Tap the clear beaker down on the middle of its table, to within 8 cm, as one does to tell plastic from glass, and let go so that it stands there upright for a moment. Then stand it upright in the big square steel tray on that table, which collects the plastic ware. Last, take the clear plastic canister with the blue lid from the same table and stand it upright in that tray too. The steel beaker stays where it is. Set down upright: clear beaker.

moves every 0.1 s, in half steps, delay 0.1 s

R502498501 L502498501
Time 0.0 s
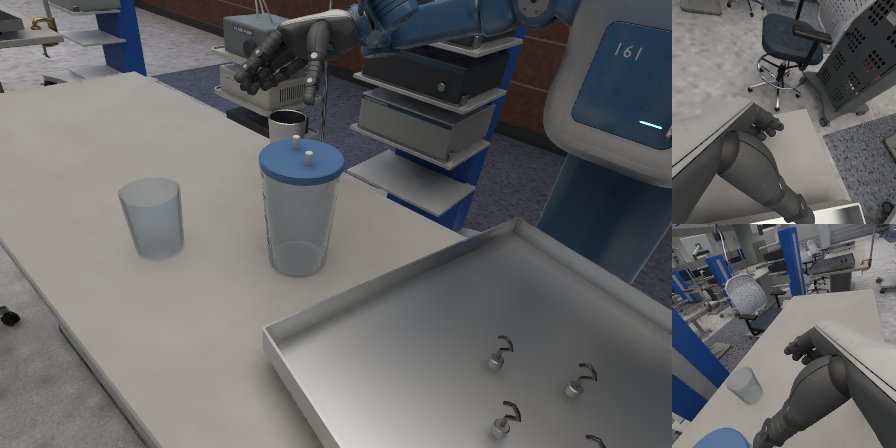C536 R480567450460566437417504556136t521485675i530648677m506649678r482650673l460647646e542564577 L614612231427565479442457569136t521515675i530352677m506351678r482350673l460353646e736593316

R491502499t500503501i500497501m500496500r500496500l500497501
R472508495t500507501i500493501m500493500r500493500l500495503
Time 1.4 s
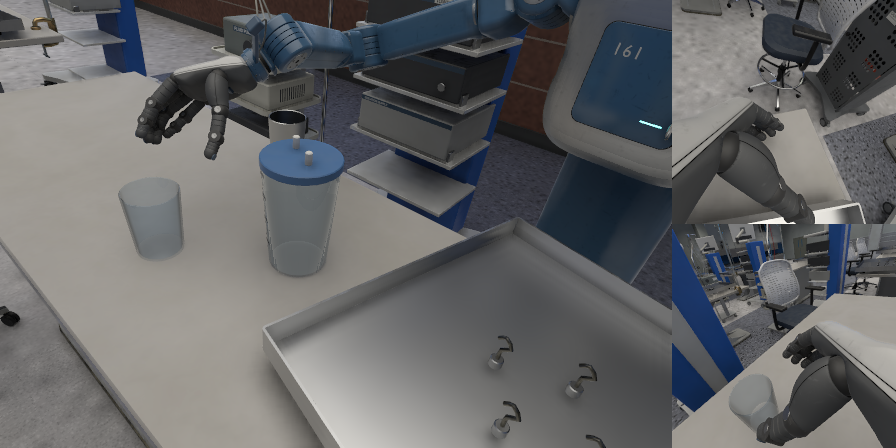C536 R436591432474572435406497534122t521495676i530638678m506639678r482639673l461637651e532570561 L613612231427565479442457569136t521515675i530352677m506351678r482350673l460353646e736593316

R503498500499500502500
hold
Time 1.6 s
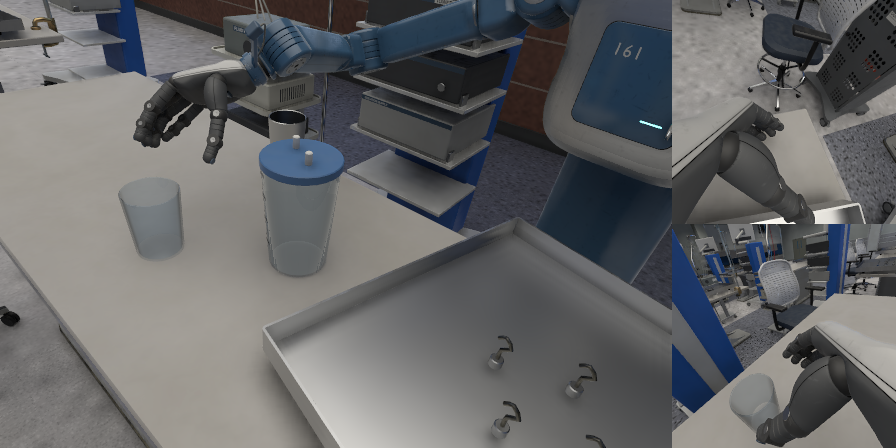C536 R436592432474572435406497534123t521494676i530638678m506639678r482639673l461637651e532572559 L614612231427565479442457569136t521515675i530352677m506351678r482350673l460353646e736593316

hold
hold
hold
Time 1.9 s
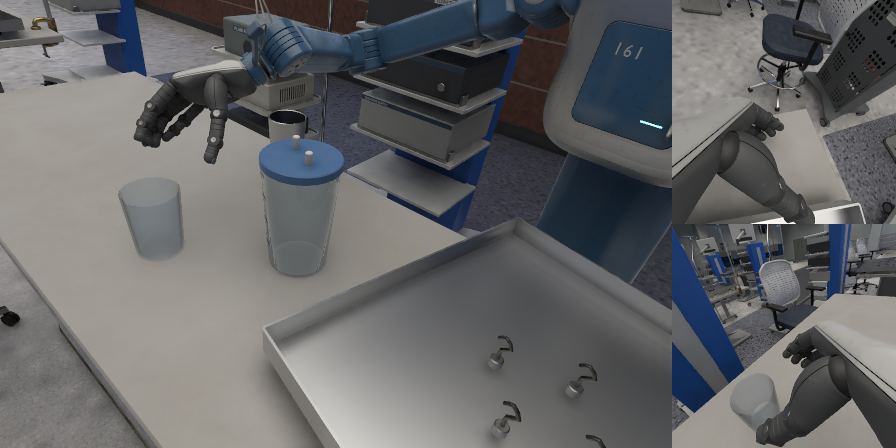C536 R436592432474571435406497534123t521494676i530638678m506639678r482639673l461637651e532572560 L614612231427565479442457569136t521515675i530352677m506351678r482350673l460353646e736593316

hold
R502494504
hold
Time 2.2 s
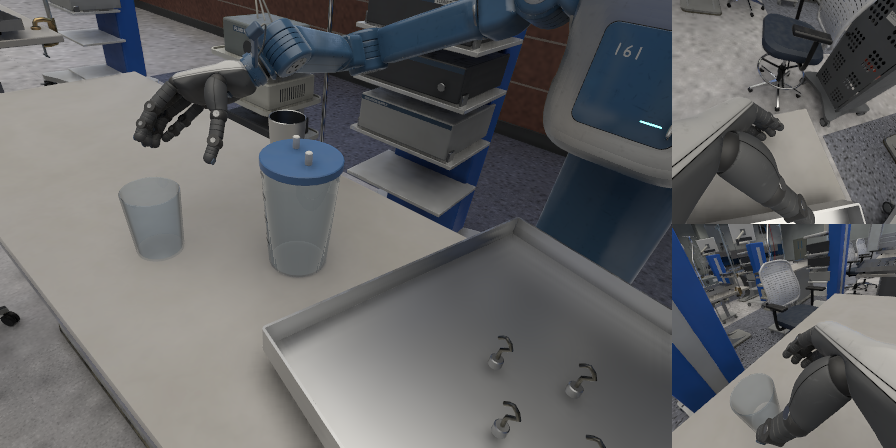C536 R436592432474571435406497534123t521494676i530638678m506639678r482639673l461637651e532572560 L614612231427565479442457569136t521515675i530352677m506351678r482350673l460353646e736593316

hold
hold
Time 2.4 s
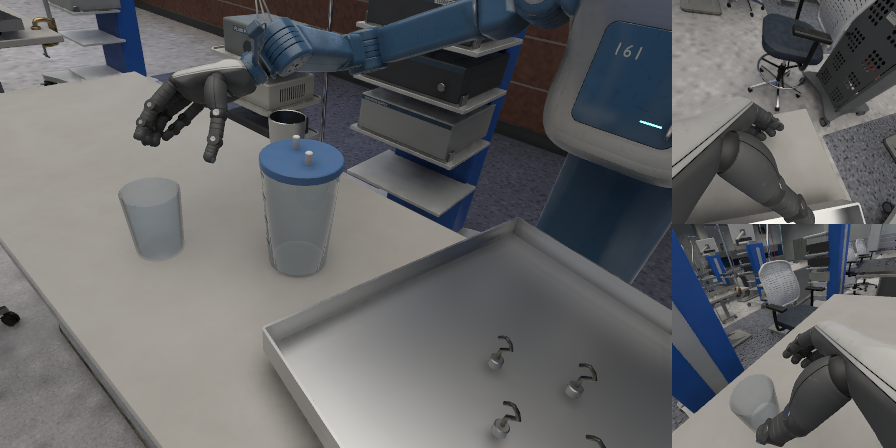C536 R436591432474571435406497534123t521494676i530638678m506639678r482639673l461637651e532572560 L613612231427565479442457569136t521515675i530352677m506351678r482350673l460353646e736593316

R499508492
R494522481
R487538466
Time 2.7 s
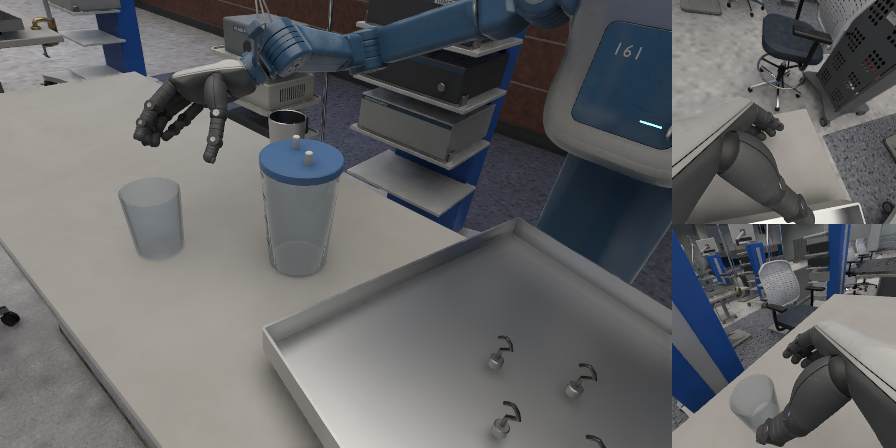C536 R436592431474571435406497534123t521494676i530638678m506639678r482639673l461637651e532573559 L613612231427565479442457569136t521515675i530352677m506351678r482350673l460353646e736593316

R483546458
R482552450 L502498501
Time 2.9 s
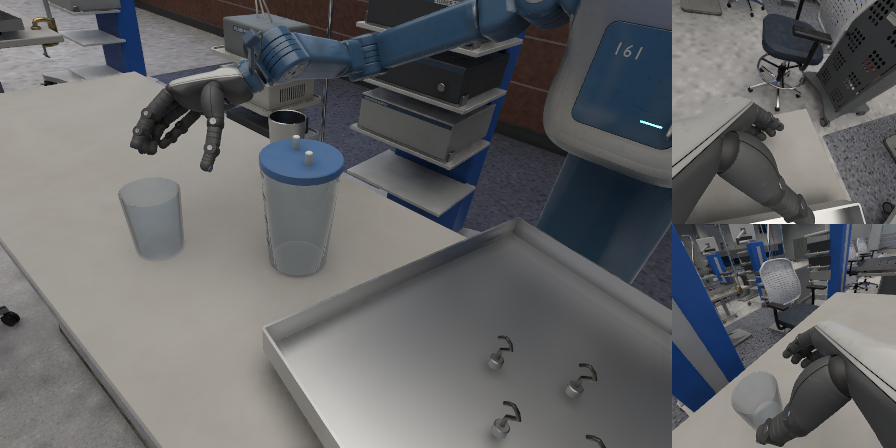C536 R434597427474572435406497534123t521494676i530638678m506639678r482639673l461637651e531579552 L614612231427565479442457569136t521515675i530352677m506351678r482350673l460353646e736593316

R482552450t500502500i500498500m500498500r500498500l500497501e494546437
R485548455t500506500i500494500m500495500r500495500l500495502e494538442
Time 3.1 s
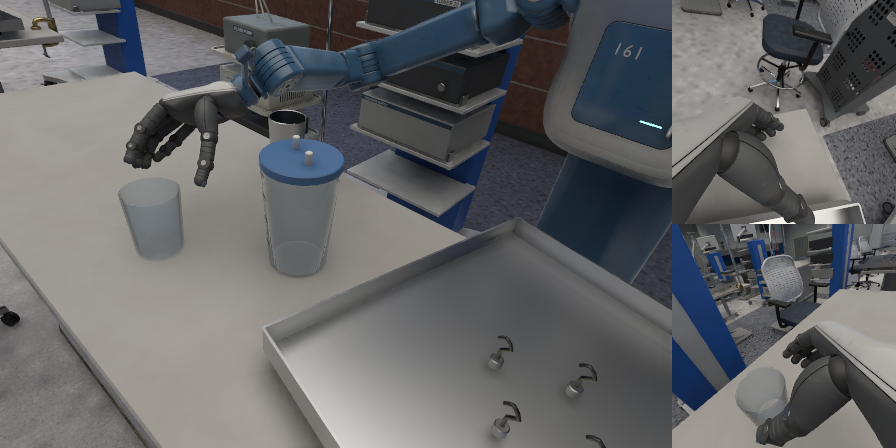C536 R432603422475572435406497534123t521494676i530638678m506639678r482639673l461636651e530584546 L613612231427565479442457569136t521515675i530352677m506351678r482350673l460353646e736593316

R488540462m500495500r500495500l500495502
R491528474t500505500i500495500m500495500r500495500l499496502
